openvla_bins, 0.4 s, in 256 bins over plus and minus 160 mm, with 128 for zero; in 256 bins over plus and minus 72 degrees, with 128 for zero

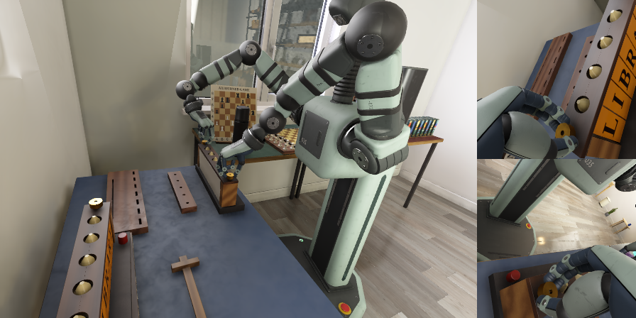R -130 -72 935, -11 91 41, 83 31 -47, 14, tips 12 26 104, 20 52 105, 5 54 105, -9 34 50. L -24 44 707, -10 91 41, 99 12 -1, 14, tips 14 -26 104, 20 -51 105, 5 -53 105, -9 -34 50. Base. Camera 463, 10 -91 -41

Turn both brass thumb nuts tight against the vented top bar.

128 129 127 120 197 159 1 127 124 130 128 130 129 128 130 129 128 129 127 128 128 128 120 197 158 0 127 128 127 128 128 128 128 129 128 128 127 126 128 128 128
